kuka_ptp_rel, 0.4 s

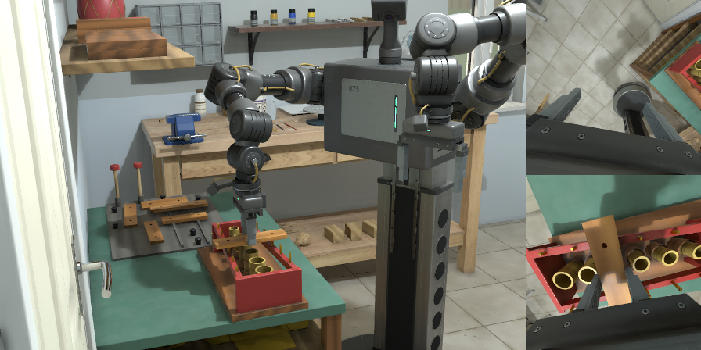R joints 100 5 -113 79 -70 14 14, 567 -68 139, 0 0 -100, -48 -88 0, 41. L joints -38 140 43 100 -76 35 138, 499 389 364, 0 0 -100, 0 -100 0, 110. Torso joints 723. Base. Camera 1559 967 740, -68 -67 -29, -70 72 -3

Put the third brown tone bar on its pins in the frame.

R: PTP_REL {A1 -1.73, A2 -0.51, A3 -0.86, A4 -0.87, A5 0.75, A6 -1.44, A7 -0.28}
R: GRIP(33.8)
L: PTP_REL {A1 -0.02, A2 -0.02, A3 -0.03, A4 -0.04, A5 0.01, A6 0.00, A7 -0.05}
